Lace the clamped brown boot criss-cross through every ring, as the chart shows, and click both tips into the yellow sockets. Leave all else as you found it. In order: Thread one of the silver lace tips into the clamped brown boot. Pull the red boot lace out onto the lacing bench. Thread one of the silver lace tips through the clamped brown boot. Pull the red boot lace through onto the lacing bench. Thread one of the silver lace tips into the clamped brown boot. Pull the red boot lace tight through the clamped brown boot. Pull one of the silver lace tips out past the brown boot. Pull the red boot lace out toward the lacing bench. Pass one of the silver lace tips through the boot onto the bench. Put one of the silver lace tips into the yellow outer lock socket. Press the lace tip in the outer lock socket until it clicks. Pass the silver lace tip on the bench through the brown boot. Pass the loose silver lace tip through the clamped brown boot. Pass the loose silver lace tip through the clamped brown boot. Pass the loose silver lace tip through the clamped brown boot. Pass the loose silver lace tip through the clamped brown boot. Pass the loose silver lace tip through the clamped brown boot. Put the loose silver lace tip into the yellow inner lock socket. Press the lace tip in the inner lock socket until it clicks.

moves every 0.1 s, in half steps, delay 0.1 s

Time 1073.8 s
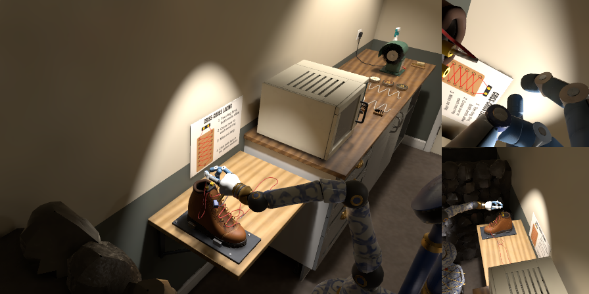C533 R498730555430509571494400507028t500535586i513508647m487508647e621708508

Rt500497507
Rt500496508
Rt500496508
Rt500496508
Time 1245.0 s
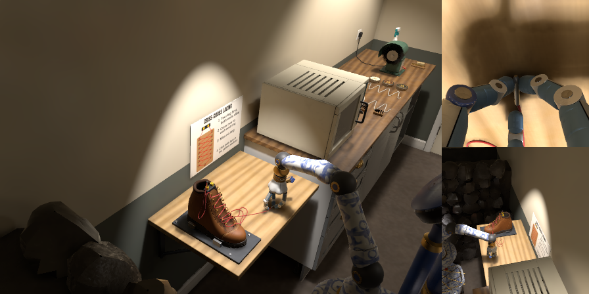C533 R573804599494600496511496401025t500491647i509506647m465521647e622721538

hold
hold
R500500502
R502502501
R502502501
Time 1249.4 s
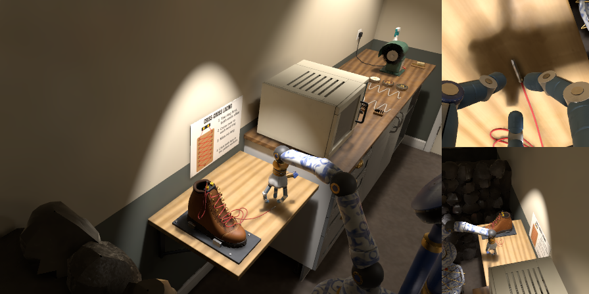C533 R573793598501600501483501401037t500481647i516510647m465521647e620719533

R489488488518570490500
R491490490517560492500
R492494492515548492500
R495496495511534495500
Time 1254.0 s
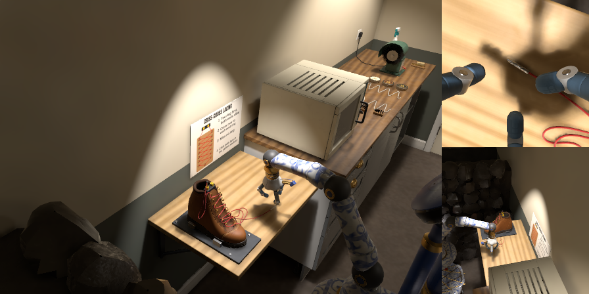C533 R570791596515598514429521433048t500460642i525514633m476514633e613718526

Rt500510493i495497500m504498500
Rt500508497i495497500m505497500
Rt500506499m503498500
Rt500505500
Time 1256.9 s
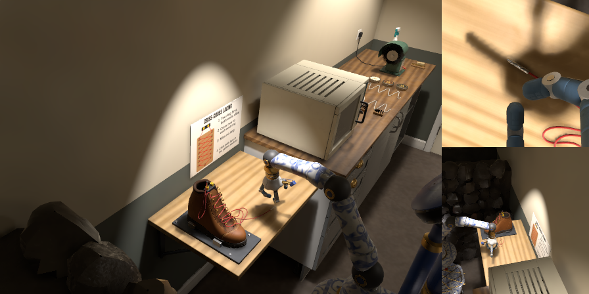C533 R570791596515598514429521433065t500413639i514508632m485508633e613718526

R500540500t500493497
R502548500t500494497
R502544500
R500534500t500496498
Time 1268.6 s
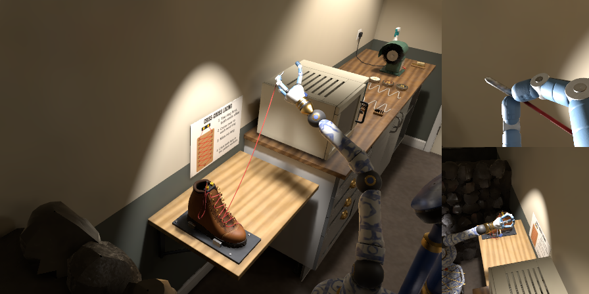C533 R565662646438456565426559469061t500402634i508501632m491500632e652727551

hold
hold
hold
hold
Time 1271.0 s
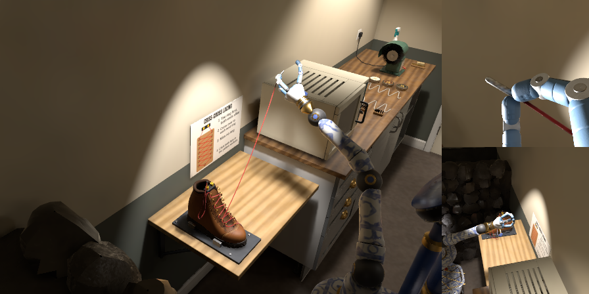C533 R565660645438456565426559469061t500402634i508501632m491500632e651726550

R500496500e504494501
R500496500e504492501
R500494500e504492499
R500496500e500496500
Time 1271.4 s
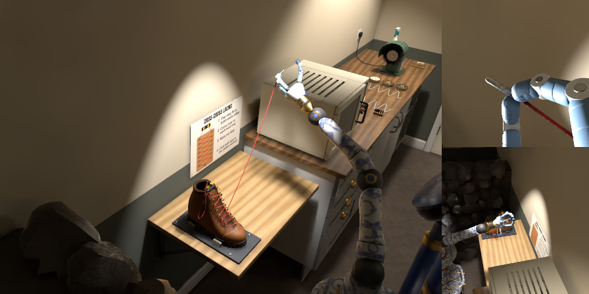C533 R565659646438456565426559469061t500402634i508501632m491500632e652724550

R500494500e500496500
R502494500e500496500
R500494500e500494500
R500494498e500494500
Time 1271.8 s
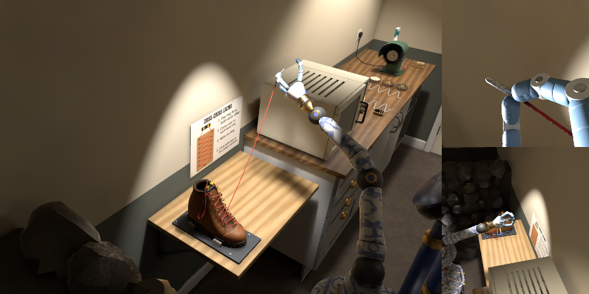C533 R565658646438456565426559469061t500402634i508501632m491500632e652724550

R500494500e500494500
R500494500e500494500
R500494500e500494500
R500494500e500494500
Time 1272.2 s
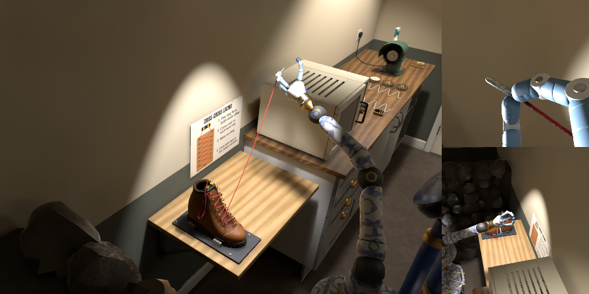C533 R565657645438456565426559469061t500402634i508501632m491500632e652722550

R500492500e500494500
R500492500e500492500
R500492500e500492500
R502492500e500494500
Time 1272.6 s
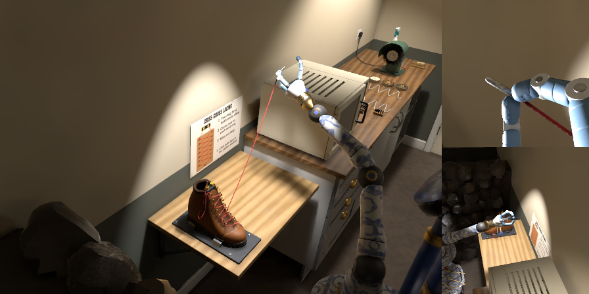C533 R565656646438456565426559469061t500402634i508501632m491500632e652721550

R500492500e500494500
R500492500e500492500
R500492500e500492500
R500492500e500492500
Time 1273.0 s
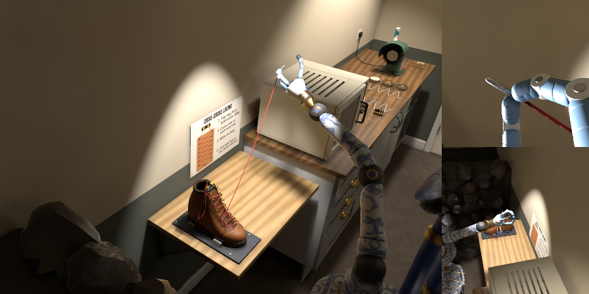C533 R565654646438456565426559469061t500402634i508501632m491500632e652719550

R500492500e500492500
R500492500e500492500
R500492500e500492500
R500490500e500492500
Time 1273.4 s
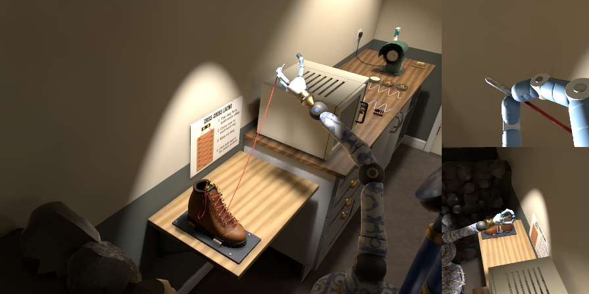C533 R565652646438456565426559469061t500402634i508501632m491500632e652718550

R500490500e500490500
R500490500e500492500
R500490498e500492500
R500492500e500492500
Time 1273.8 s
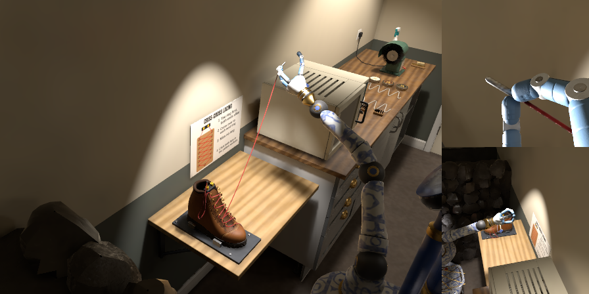C533 R565651646438456565426559469061t500402634i508501632m491500632e652716550

R500490500e500490500
R500490500e500490500
R500490500e500490500
R500490500e500490500
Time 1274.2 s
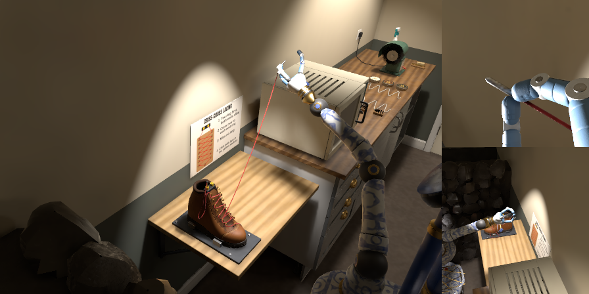C533 R565649646438456565426559469061t500402634i508501632m491500632e652714550

R500490500e500490500
R500490500e500490500
R502488500e500490500
R500488500e500490500
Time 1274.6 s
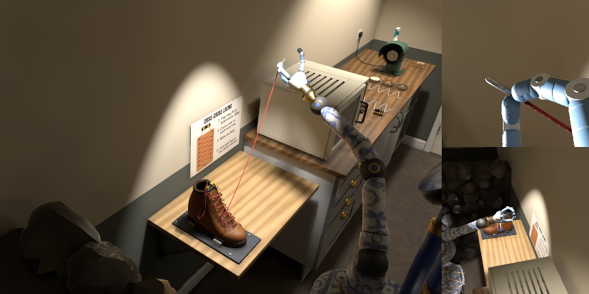C533 R565647646438456565426559469061t500402634i508501632m491500632e652712550

R500490500e500490500
R500490500e500490500
R500488500e500490500
R500488498e500488500
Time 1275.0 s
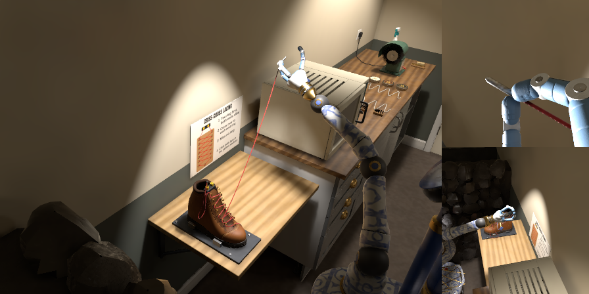C533 R565644646438456565426559469061t500402634i508501632m491500632e652710550

R500490498e502488500
R502488500e500488500
R500488500e500488500
R500488500e500490500
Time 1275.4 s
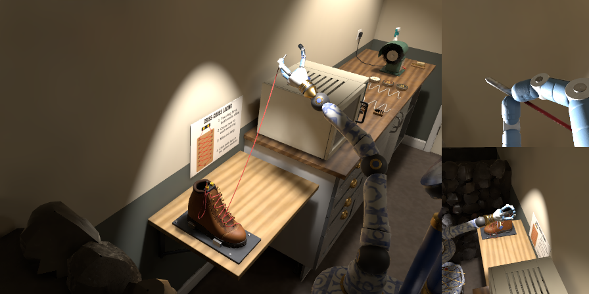C533 R565642645438456565426559469061t500402634i508501632m491500632e652708550

R500488500e500490500
R500488500e500490500
R500488500e500488500
R500490500e500488500
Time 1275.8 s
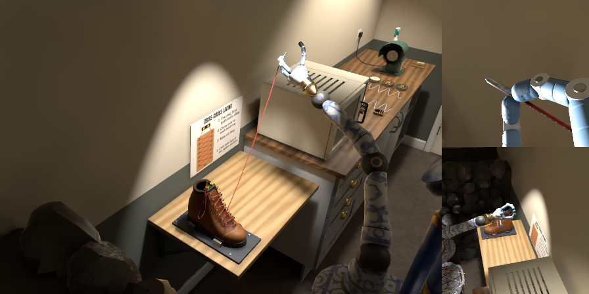C533 R565640645438456565426559469061t500402634i508501632m491500632e652705550

R500488500e500488500
R500488500e500488500
R500488500e500488500
R500488500e500488500
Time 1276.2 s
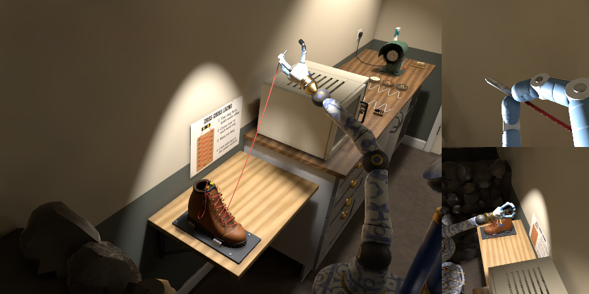C533 R565637645438456565426559469061t500402634i508501632m491500632e652703550

R500488500e500488500
R500488500e500488500
R500488500e500490500
R500488500e500488500
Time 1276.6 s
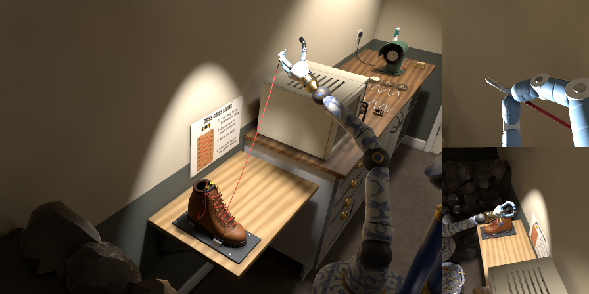C533 R565635646438456565426559469061t500402634i508501632m491500632e652700550

R500488500e500488500
R500488500e500488500
R500488500e500488500
R500488500e500488500
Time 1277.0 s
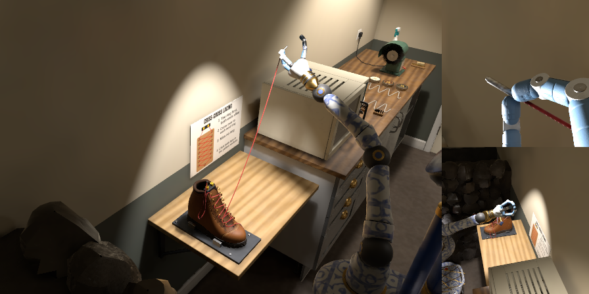C533 R565633646438456565426559469061t500402634i508501632m491500632e652698550

R500488500e500488500
R500488500e500488500
R500486500e498490500
R500488498e500488500
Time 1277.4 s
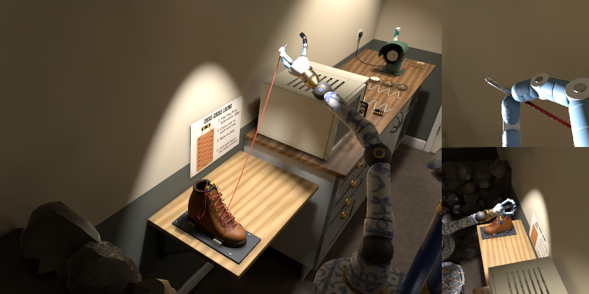C533 R565630646438456565426559469061t500402634i508501632m491500632e652695550

R500488498e500488500
R502488500e500488500
R502488500e500488500
R500488500e500488500
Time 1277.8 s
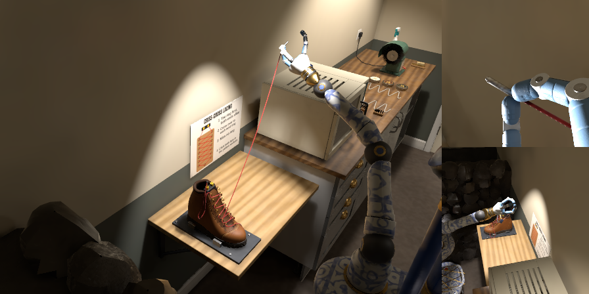C533 R565628645438456565426559469061t500402634i508501632m491500632e652693550

R500486500e500488500
R500488500e500488500
R500488500e500488500
R500488500e500488500
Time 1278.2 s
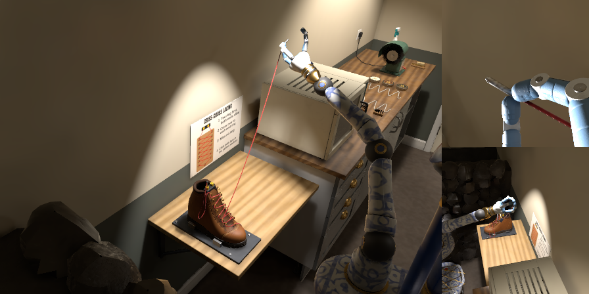C533 R565625645438456565426559469061t500402634i508501632m491500632e652691550

R500488500e500488500
R500488500e500490500
R500488500e500490500
R500488500e500488500
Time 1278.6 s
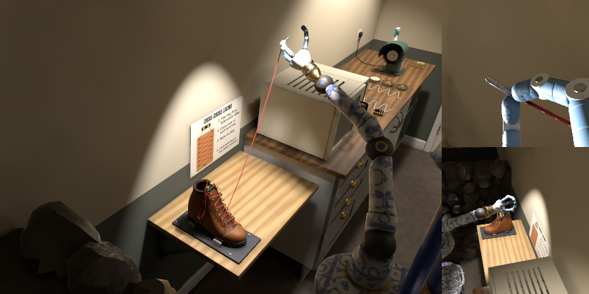C533 R565623645438456565426559469061t500402634i508501632m491500632e652688550

R500488500e500488500
R500488500e500488500
R500488500e500490500
R500488500e500490500
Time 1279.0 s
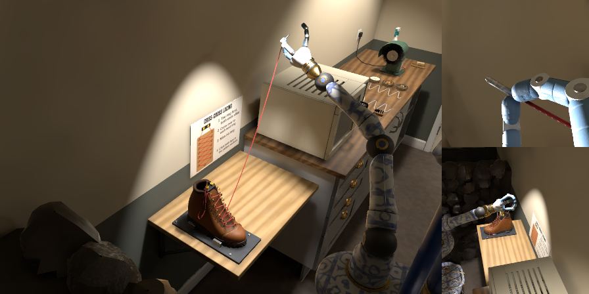C533 R565620646438456565426559469061t500402634i508501632m491500632e652686550

R500488500e500490500
R500488500e500488500
R500490500e500490500
R500490498e500490498
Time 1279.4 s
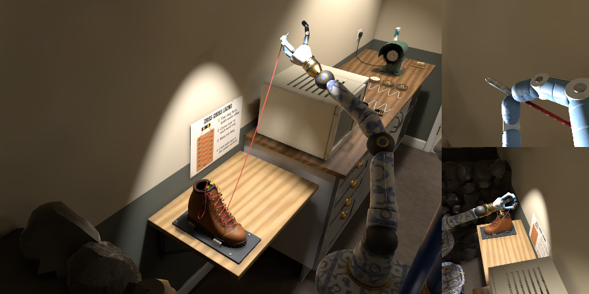C533 R565618646438456565426559469061t500402634i508501632m491500632e652684551

R500490498e500490498
R500488500e500488500
R500488500e500490500
R500490500e500490500
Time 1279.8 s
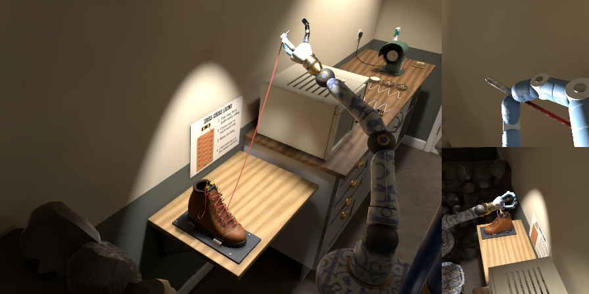C533 R565616645438456565426559469061t500402634i508501632m491500632e652681550

R500490500e500490500
R500490500e500490500
R500490500e500490500
R500490500e500490500
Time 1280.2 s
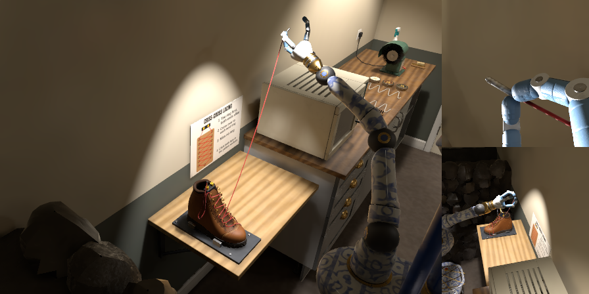C533 R565614645438456565426559469061t500402634i508501632m491500632e652679550

R502488500e500490500
R502490500e500492500
R500490500e500492500
R500490500e500490500
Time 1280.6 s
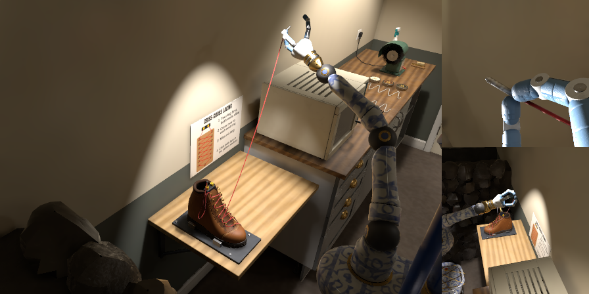C533 R565612645438456565426560469061t500402634i508501632m491500632e652677550

R500490500e500490500
R500492500e500492500
R500492500e500492500
R500492500e500492500
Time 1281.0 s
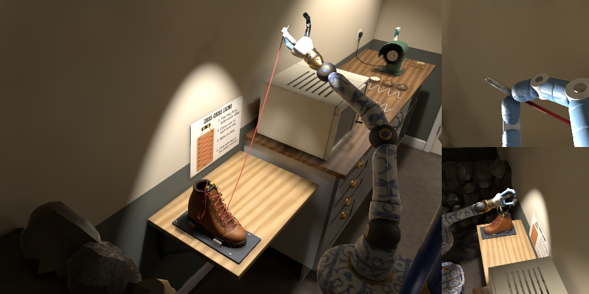C533 R565610645438456565426559469061t500402634i508501632m491500632e652676550

R500490500e500492500
R500490500e500492500
R500492500e500492500
R500492500e500492500
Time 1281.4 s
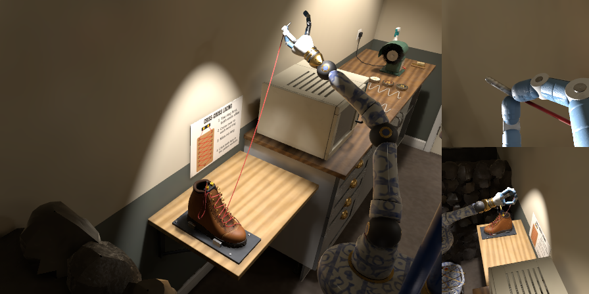C533 R565608646438456565426559469061t500402634i508501632m491500632e652674550

R500492500e500492500
R500492498e500492500
R500492500e500494500
R500492500e500494500
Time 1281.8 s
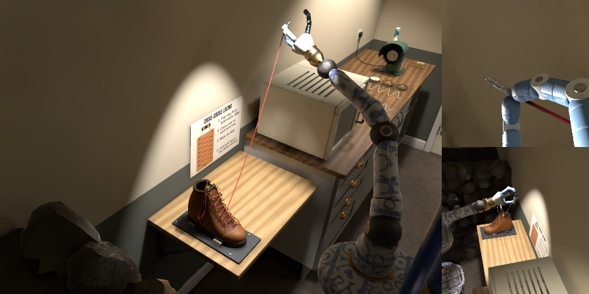C533 R565607645438456565426559469061t500402634i508501632m491500632e652672550

R500494500e500494500
R500494500e500494500
R500492500e500494498
R500492500e500492500
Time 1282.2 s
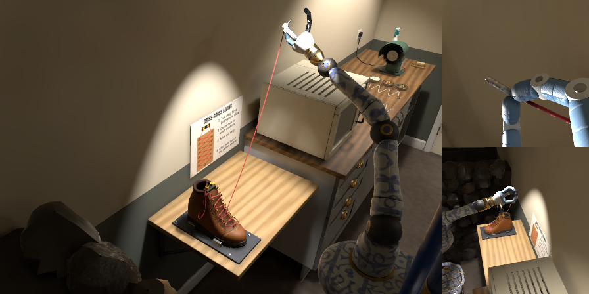C533 R565606646438456565426559469061t500402634i508501632m491500632e652671550

R500494500e500494500
R500494500e500494500
R500494500e500496500
R500494498e500494500
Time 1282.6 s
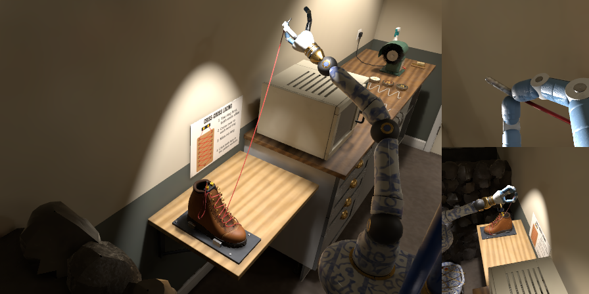C533 R565604646438456565426559469061t500402634i508501632m491500632e652670550

R502494500e500496500
R500494500e500494500
R500496500e500496500
R500496500e500496500
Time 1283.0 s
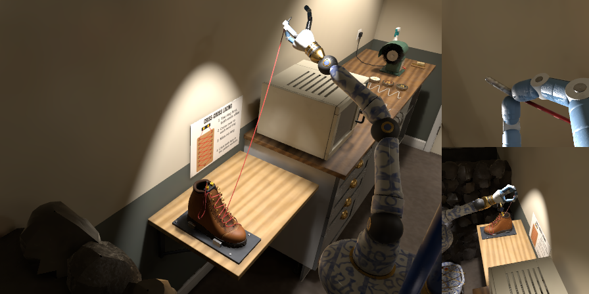C533 R565603646438456565426559469061t500402634i508501632m491500632e652669550

R500496500e500496500
R500494500e500494500
R500496500e500496500
R500496500e500498500
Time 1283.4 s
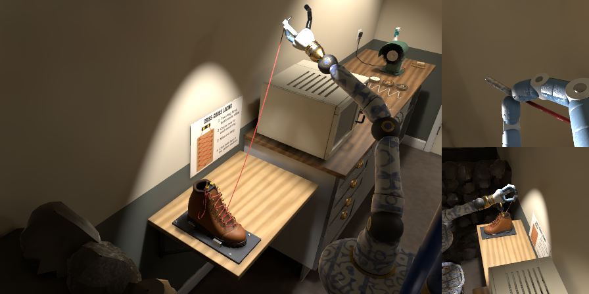C533 R565602646438456565426559469061t500402634i508501632m491500632e652668550

R500496500e500498500
Re500496500
R500496500
hold
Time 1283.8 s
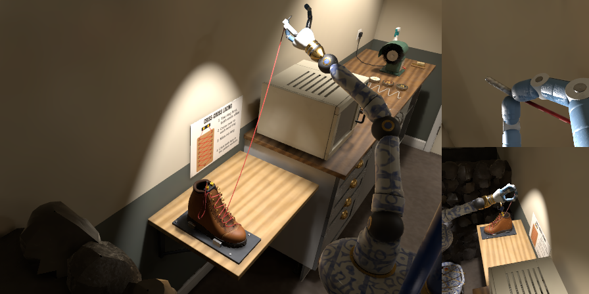C533 R565602646438456565426559469061t500402634i508501632m491500632e652667550

R500496498
hold
hold
hold
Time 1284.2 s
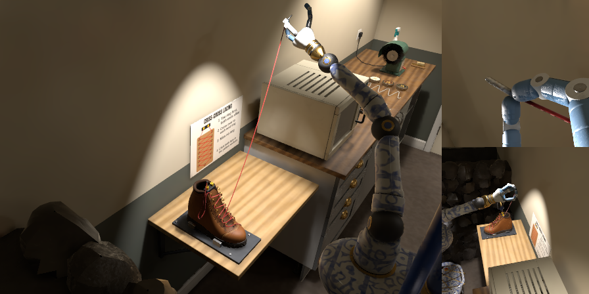C533 R565601645438456565426559469061t500402634i508501632m491500632e651667550

R500498500
hold
R500498500
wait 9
B500499500
B500497500
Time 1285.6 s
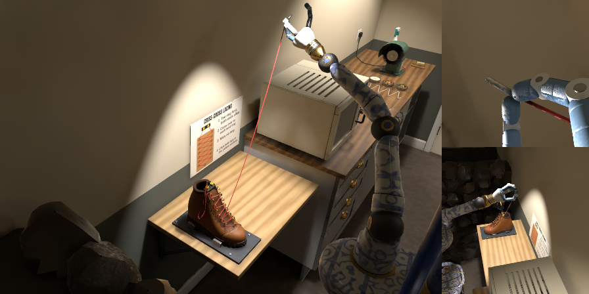C533 R565601645438456565426559469061t500402634i508501632m491500632e651667550

B500496500
B500495500
B500494500
B500493500
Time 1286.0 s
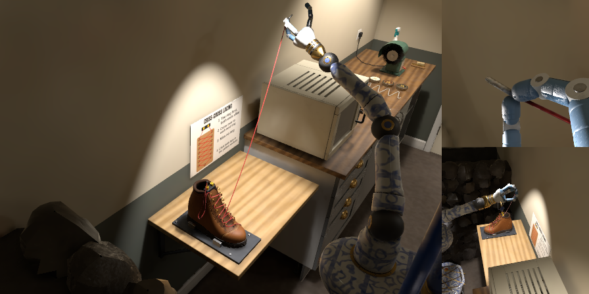C533 R566601647438456565426559469061t500402634i508501632m491500632e652667551

B500492500
B500491500
B500490500
B500489500
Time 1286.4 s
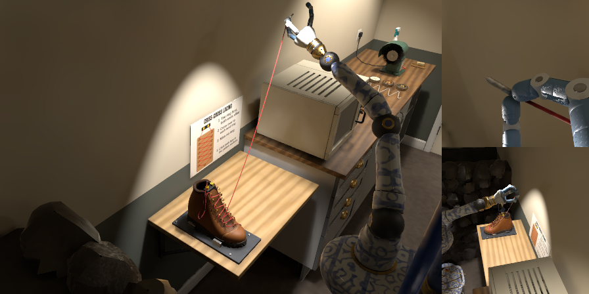C533 R567601650438456565426559469061t500402634i508501632m491500632e653667554

B500488500
B500487500
B500486500
B500485500
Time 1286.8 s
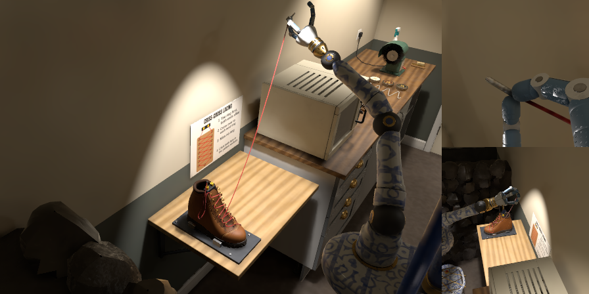C533 R570601654438456565426559469061t500402634i508501632m491500632e656667559

B500485500
B500485500
B500484500
B500483500
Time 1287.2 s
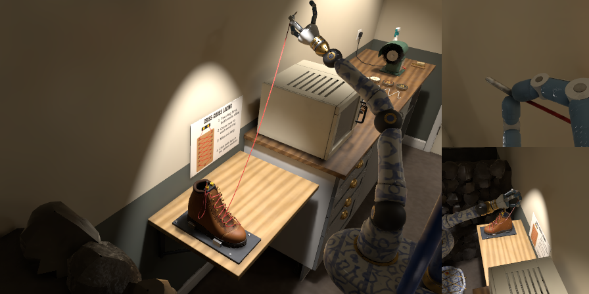C533 R573601659438456565426559469061t500402634i508501632m491500632e659667564

B500482500
B500482500
B500482500
B500483500
